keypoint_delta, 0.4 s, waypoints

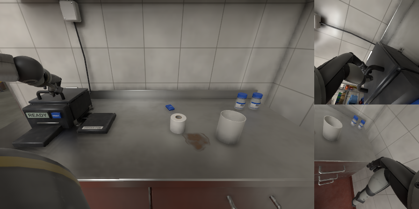R 328 177 96, -5 100 -5, 70 7 71, 81, tips 13 -10 103, 18 89 104, 3 90 105, -11 90 102, -24 88 86. L -431 202 510, -44 86 27, 1 31 -95, 6, tips 13 -31 105, 18 -48 107, 4 -52 105, -11 -51 102, -23 -44 92. Camera 342, 0 45 89, 100 0 0

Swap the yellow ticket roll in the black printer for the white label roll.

R500500500 L500493501500499505500502494t502479490i498519493m500506498r500502499l500502500
